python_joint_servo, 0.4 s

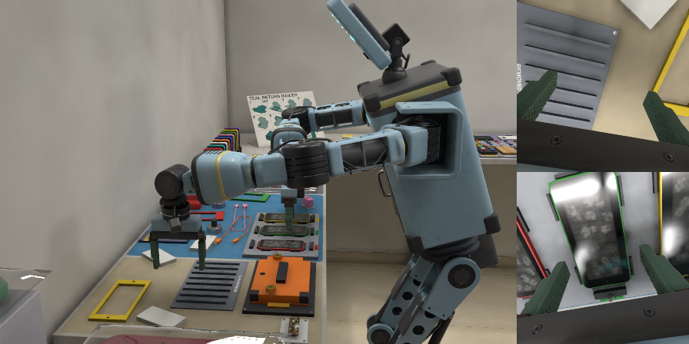R joints 100 12 -99 105 -100 82 -86, 372 14 901, 0 0 -100, 1 -100 0, 82. L joints 107 42 -101 54 -84 79 -78, 612 424 936, 1 0 -100, 100 2 1, 101. Torso joints 468. Base. Camera 267 1548 1486, 13 -96 -27, -99 -12 -2
right.servo_j([1.749, 0.208, -1.722, 1.839, -1.753, 1.434, -1.503])
right.gripper.move(0.082)
left.servo_j([1.873, 0.733, -1.771, 0.939, -1.459, 1.386, -1.355])
left.gripper.move(0.101)
torso.move(0.468)
base.move(0.000, 0.000, 0.000)

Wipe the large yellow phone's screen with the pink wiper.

right.servo_j([1.812, 0.485, -1.708, 2.108, -1.719, 1.462, -1.682])
right.gripper.move(0.065)
